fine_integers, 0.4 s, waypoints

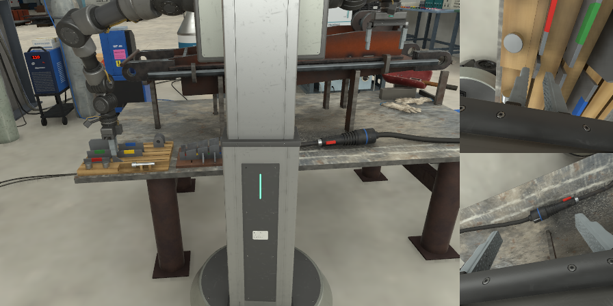R 356 -461 463, 0 0 -100, 0 100 0, 110. L 260 608 77, 0 0 -100, 99 12 0, 22. Base. Camera -1046 3 678, 90 8 -42, 8 -100 -4
35551,-46115,46349,-6,-31415,-8,11000,25996,60761,7731,20785,23556,-27,2209,0,0,0

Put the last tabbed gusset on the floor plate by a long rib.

35563,-46147,46329,-6,-31413,-12,11000,26084,60743,4779,20751,23689,73,2209,3,3,3
